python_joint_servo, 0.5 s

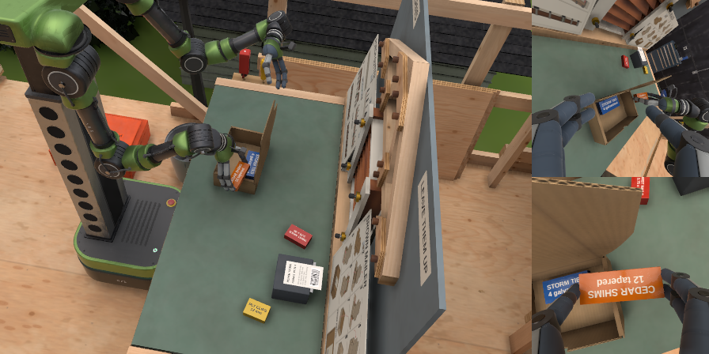R joints 0 1 126 33 -94 107, 530 -174 141, 39 -10 -91, -23 -97 1, 105, tips 0 -61 146, 12 61 147, -12 61 146. L joints 16 26 94 101 -108 92, 598 142 280, 24 -80 -56, -43 -60 68, 69, tips 0 44 146, 12 -43 146, -12 -42 146. Torso joints 662. Base. Camera 703 -1162 1472, -5 60 -80, 98 16 6
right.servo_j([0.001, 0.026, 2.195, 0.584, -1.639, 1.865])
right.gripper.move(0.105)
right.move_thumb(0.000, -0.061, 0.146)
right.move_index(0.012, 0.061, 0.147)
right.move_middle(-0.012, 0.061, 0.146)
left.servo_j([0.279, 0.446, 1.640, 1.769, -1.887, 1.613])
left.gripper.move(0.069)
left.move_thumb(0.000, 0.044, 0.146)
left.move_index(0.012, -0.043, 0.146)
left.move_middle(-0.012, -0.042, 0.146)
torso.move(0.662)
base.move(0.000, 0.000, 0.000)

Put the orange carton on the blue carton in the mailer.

right.servo_j([-0.284, 0.070, 1.978, 0.523, -1.428, 1.872])
right.gripper.move(0.090)
right.move_thumb(0.000, -0.053, 0.147)
right.move_index(0.012, 0.053, 0.148)
right.move_middle(-0.012, 0.054, 0.147)
left.servo_j([0.279, 0.446, 1.642, 1.769, -1.887, 1.614])
left.gripper.move(0.070)
left.move_index(0.012, -0.044, 0.146)
left.move_middle(-0.012, -0.042, 0.147)
